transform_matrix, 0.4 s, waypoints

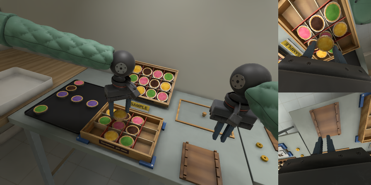R 432 -676 143, 0 0 -100, 36 93 0, 14. L 590 -344 94, 0 0 -100, -40 92 0, 56. Camera 82 -356 513, 84 -9 -53, -4 -99 11
right matrix: -0.932 0.362 -0.003 0.432 0.362 0.932 -0.004 -0.676 0.001 -0.004 -1.000 0.143; gripper: 0.014
left matrix: -0.916 -0.401 0.002 0.590 -0.401 0.916 0.000 -0.344 -0.002 0.000 -1.000 0.094; gripper: 0.056

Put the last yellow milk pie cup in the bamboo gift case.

right matrix: -0.933 0.361 0.001 0.432 0.361 0.933 -0.005 -0.675 -0.002 -0.004 -1.000 0.142
left matrix: -0.918 -0.397 -0.001 0.552 -0.397 0.918 -0.003 -0.434 0.002 -0.002 -1.000 0.091
